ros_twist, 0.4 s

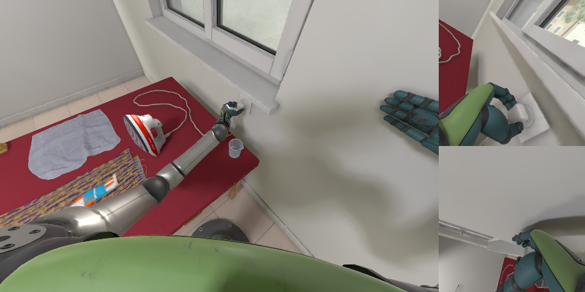R 361 -314 1253, 44 90 5, 87 -41 -29, 96, tips 15 -12 123, 21 106 124, 4 106 125, -13 107 122, -28 104 102. L 704 -28 909, 62 -75 -23, -75 -65 8, 29, tips 18 -23 124, 25 -68 125, 8 -68 125, -10 -43 56, -22 -42 51. Camera 119 8 1438, 54 6 -84, 11 -99 0

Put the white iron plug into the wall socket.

right_twist: {linear: {x: 0.000, y: 0.000, z: 0.000}, angular: {x: 0.00, y: 0.00, z: 0.00}}
right_gripper: {position: 0.096}
right_thumb: {thumb_x: 0.000, thumb_y: 0.000, thumb_z: 0.000}
right_index: {index_x: 0.000, index_y: 0.000, index_z: 0.000}
right_middle: {middle_x: 0.000, middle_y: 0.000, middle_z: 0.000}
right_ring: {ring_x: 0.000, ring_y: 0.000, ring_z: 0.000}
right_little: {little_x: 0.000, little_y: 0.000, little_z: 0.000}
left_twist: {linear: {x: 0.004, y: -0.004, z: 0.000}, angular: {x: 0.00, y: 0.00, z: 0.00}}
left_gripper: {position: 0.014}
left_thumb: {thumb_x: 0.000, thumb_y: 0.000, thumb_z: 0.000}
left_index: {index_x: 0.000, index_y: 0.000, index_z: 0.000}
left_middle: {middle_x: 0.000, middle_y: 0.000, middle_z: 0.000}
left_ring: {ring_x: 0.000, ring_y: 0.000, ring_z: 0.000}
left_little: {little_x: 0.000, little_y: 0.000, little_z: 0.000}
